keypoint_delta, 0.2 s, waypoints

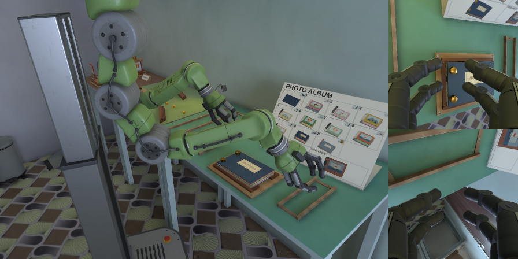R 329 501 613, 68 73 -8, 65 -54 54, 30, tips 18 -23 147, 18 22 146, -18 22 146, -18 -23 146. L 119 461 944, 55 83 -14, 49 -45 -74, 29, tips 19 23 147, 18 -23 147, -18 -23 147, -18 22 146. Base. Camera 611, -2 46 89, 100 5 0

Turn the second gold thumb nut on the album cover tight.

done
